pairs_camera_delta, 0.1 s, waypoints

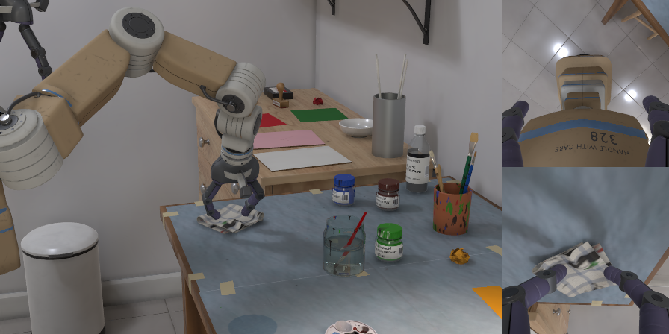R -39 89 1523, -8 75 66, -97 9 -22, 42, tips 0 -29 146, 0 29 147. L -430 -169 1407, 1 95 31, 86 15 -48, 126, tips 0 75 146, 0 -74 147. Camera 1359, -1 -95 -31

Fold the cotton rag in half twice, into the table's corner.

R: rotation rx=-1.0 ry=+1.0 rz=+0.2 grip=-1 thumb thumb_x=+0 thumb_y=+2 thumb_z=+0 index index_x=+0 index_y=-2 index_z=+0 | L: position x=+0 y=+0 z=+0
